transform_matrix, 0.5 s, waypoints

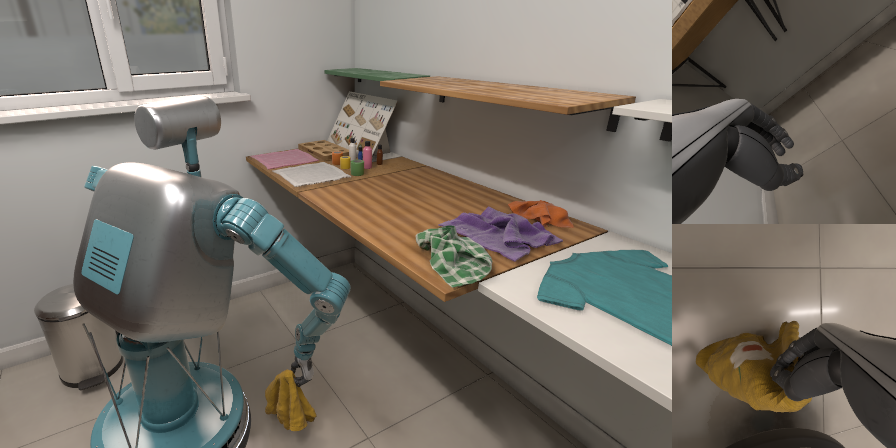R 337 -197 232, -27 70 -66, 12 -65 -75, 0, tips 24 52 118, 23 59 124, 5 37 98. L 467 262 575, 1 -5 -100, -94 33 -3, 23, tips 15 -28 124, 21 -67 126, 4 -66 125. Base. Camera -479 -991 1328, 74 53 -41, 57 -82 -2
right matrix: 0.957 0.116 -0.267 0.337 0.276 -0.654 0.704 -0.197 -0.093 -0.747 -0.658 0.232; gripper: 0.000; thumb: 0.024 0.052 0.118; index: 0.023 0.059 0.124; middle: 0.005 0.037 0.098
left matrix: -0.332 -0.943 0.012 0.467 -0.942 0.331 -0.054 0.262 0.047 -0.029 -0.998 0.575; gripper: 0.023; thumb: 0.015 -0.028 0.124; index: 0.021 -0.067 0.126; middle: 0.004 -0.066 0.125
base: 0.000 0.000 0.000

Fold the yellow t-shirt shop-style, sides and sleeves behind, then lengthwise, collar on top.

right matrix: 0.957 0.116 -0.268 0.337 0.276 -0.654 0.704 -0.197 -0.094 -0.747 -0.658 0.232; thumb: 0.021 0.066 0.110; index: 0.020 0.041 0.116; middle: 0.005 0.034 0.094
left matrix: -0.332 -0.943 0.013 0.467 -0.942 0.331 -0.054 0.262 0.047 -0.031 -0.998 0.575
base: -0.010 0.011 -0.280
